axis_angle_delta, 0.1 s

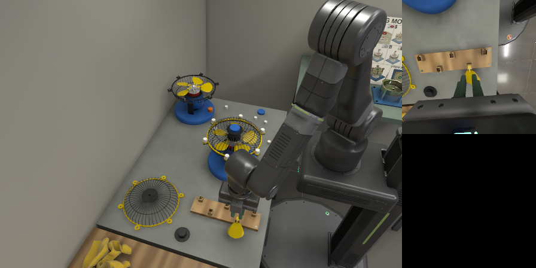R 339 313 81, 0 -1 -100, -100 1 0, 13. Base. Camera 287 779 862, 24 -68 -69, -95 -31 -2

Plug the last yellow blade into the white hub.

position: -0.3 0.5 -1.6; rotation: 0.75 -0.36 0.56 0.9
base: 0.0 0.0 0.0
